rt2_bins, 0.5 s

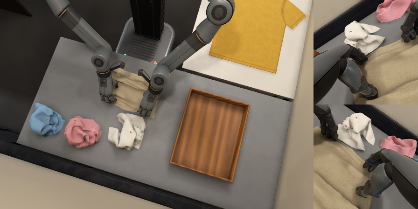R 568 54 20, -6 17 -98, 99 11 -4, 54, tips 17 12 124, 27 82 125, 6 82 125, -16 81 121. L 575 214 20, -3 -17 -98, -100 2 3, 75, tips 16 0 124, 28 -93 125, 6 -92 125, -17 -93 121. Base. Camera 787 349 1165, -19 -6 -98, -30 95 0

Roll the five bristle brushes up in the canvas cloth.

0 129 128 126 129 120 128 117 128 131 128 128 127 128 128 128 128 128 128 128 130 128 126 129 120 128 50 128 128 128 128 128 128 128 126 128 128 128 128 128 128 128
